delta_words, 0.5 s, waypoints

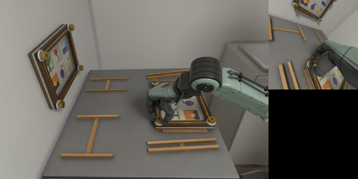R 68 470 486, -1 100 3, -62 -3 79, 15, tips 15 32 148, 26 78 149, 8 54 83, -14 50 74. Base. Camera 1306, -2 58 81, 100 4 0

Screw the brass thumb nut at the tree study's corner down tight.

R right 0 close 15t494518499i506482498m500500499r500500500
